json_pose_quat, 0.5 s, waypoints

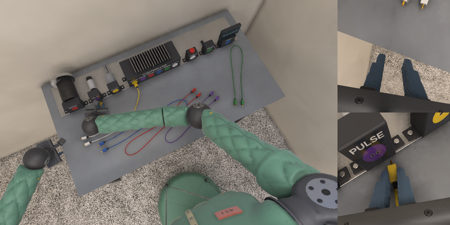R 798 223 17, 65 -26 -71, -38 -93 0, 12. L 644 474 109, 28 -2 -96, -96 -3 -28, 28. Base. Camera 317 57 1141, 24 -13 -96, -45 -89 1
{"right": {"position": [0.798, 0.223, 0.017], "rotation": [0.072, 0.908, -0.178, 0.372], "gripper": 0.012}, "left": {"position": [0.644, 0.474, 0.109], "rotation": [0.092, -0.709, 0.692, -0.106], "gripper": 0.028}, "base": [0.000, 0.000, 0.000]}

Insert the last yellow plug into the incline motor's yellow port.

{"right": {"position": [0.785, 0.219, 0.023], "rotation": [0.071, 0.909, -0.173, 0.372], "gripper": 0.000}}
